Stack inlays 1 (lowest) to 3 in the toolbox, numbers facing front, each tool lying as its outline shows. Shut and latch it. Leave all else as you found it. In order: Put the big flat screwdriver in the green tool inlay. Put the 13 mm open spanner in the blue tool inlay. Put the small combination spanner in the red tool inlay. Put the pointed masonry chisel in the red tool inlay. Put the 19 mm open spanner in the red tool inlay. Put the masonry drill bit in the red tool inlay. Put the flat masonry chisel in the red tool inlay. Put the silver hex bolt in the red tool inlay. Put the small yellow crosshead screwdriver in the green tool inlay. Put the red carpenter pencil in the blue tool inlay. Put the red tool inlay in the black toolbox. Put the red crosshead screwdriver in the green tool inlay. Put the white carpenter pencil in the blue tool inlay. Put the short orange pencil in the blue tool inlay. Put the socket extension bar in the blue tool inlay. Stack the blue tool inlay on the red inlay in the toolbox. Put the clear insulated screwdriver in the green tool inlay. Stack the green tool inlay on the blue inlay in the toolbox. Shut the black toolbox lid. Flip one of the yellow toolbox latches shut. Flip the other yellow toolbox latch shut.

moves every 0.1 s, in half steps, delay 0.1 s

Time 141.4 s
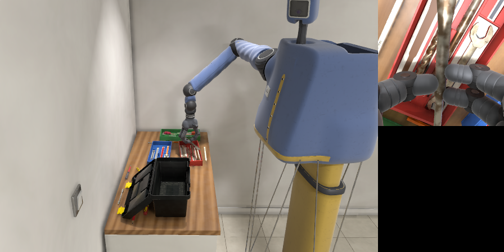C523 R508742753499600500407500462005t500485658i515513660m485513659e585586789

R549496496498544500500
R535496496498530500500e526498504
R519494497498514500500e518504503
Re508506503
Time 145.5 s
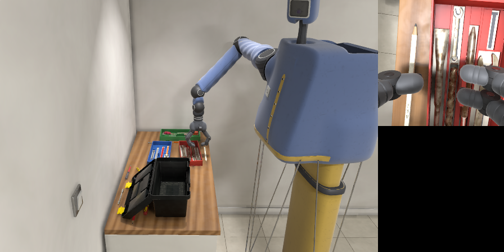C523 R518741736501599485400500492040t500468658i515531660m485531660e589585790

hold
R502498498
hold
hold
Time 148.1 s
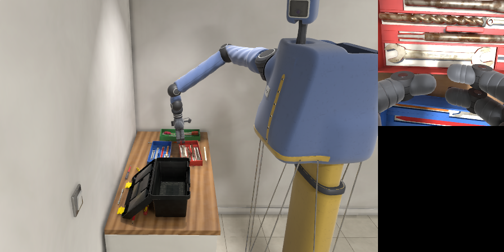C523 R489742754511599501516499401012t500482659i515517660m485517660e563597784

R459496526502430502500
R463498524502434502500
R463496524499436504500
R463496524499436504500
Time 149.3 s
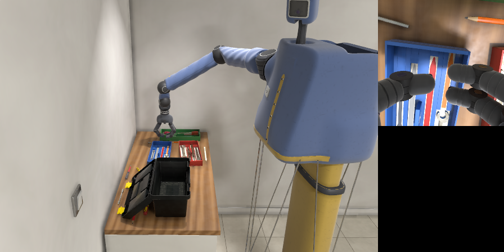C523 R460742773500600505599500517013t500481658i515517660m485517660e553599780

R461496526498434500500
R461496524500434500500
R461496524500434500500
R461494526500434500500
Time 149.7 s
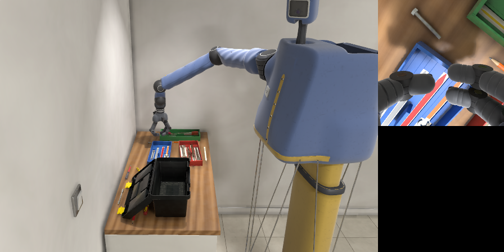C523 R451742779498600502577500564013t500481658i515517660m485517660e546601777

R461496526500434498500e446506473
R463502526500434498500
R460514522500438498500
R468530519500444498500
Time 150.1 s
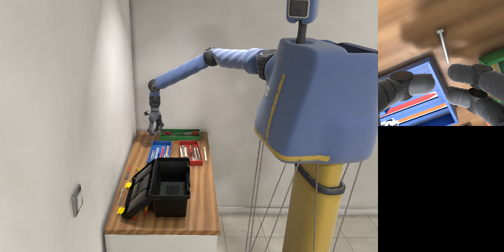C523 R442743785499600500536500593013t500481658i515517660m485517660e535602771

R480538511500464500500
R495536505
R504520501502498502500
hold
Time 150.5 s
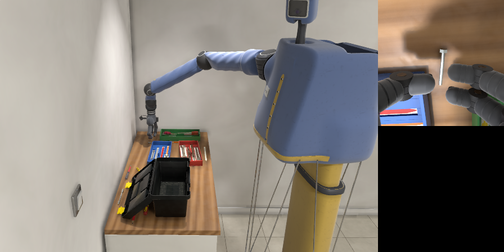C523 R438751788501600499515501599013t500481658i515517660m485517660e530606768

hold
hold
hold
hold
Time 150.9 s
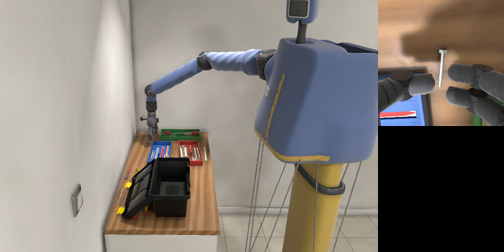C523 R438751787500600500515501599013t500481658i515517660m485517660e530606768

R502518498
R504540499502502498500
R504544499
R504536501500502500500
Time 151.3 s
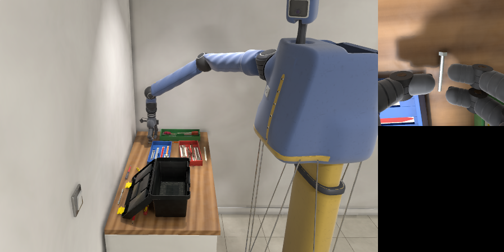C523 R438758787501600500516500599013t500481658i515517660m485517660e527611765

R504528499
R504518499
R504508499
hold
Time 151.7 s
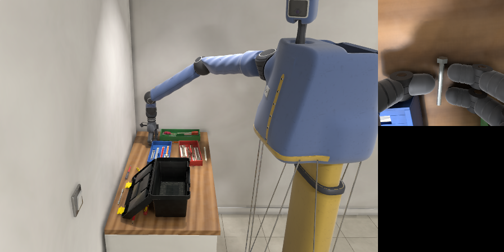C523 R438763788501600500517500599012t500481658i515516660m485516660e525613763

Rt500500501i500501501m500501501
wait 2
R504500499i500502501
R504496499t500504501i500497501m500497501
Ri500496501m500496501
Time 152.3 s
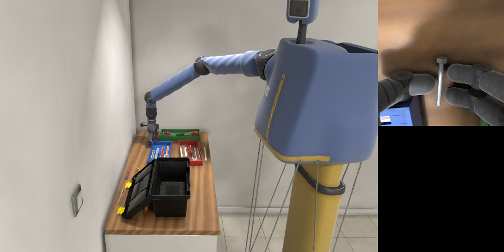C523 R438763788500600500516500599012t500482658i515516660m485516660e525614763

Rt500505500i500495500m500495500
Rt500504500i500495500m500495500
Rt500504500i500495500m500495500
Rt500504500i500495500m500495500
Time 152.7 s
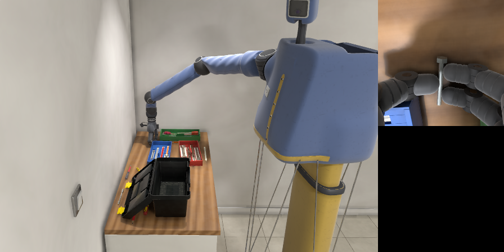C523 R438763788501600500517500599001t500487659i515511660m485511660e525613763

Rt500500499i500500499m500500499
Rt500501498i500499498m500499498
R504496499
R504488499t500503498i500497499m500498499
R502478498t500503499i500498500
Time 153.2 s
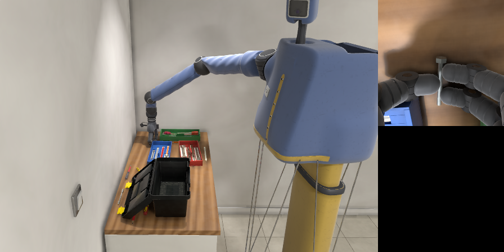C523 R438763788501600500517500599000t500487658i515510659m485510659e525613763

R502462498m500498500
R503450496m500497499
R503448496i500498499
R502456498500500500500
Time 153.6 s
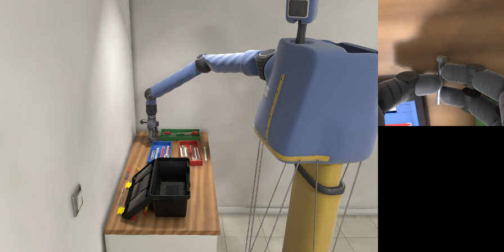C523 R438755788500600500516500599000t500488658i515509660m485509660e529608767

R502472498
hold
hold
hold
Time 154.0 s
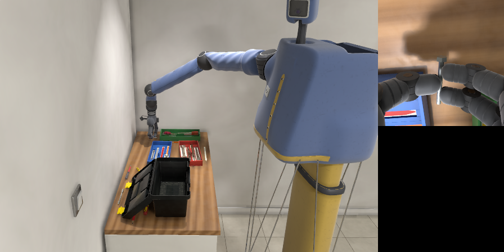C523 R438751788500600500517500599000t500488658i515509660m485509660e530606768

R507476495500508500500
R512458488500520500500
R522462477500540500500
R528476466500556500500
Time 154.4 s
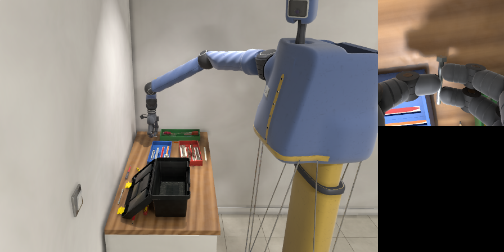C523 R439746786500600500528500596000t500488658i515509660m485509660e535604771

R533488463500564500500
R531496461498566500500e515500509
R533498463498566500500
R531496461498566500500
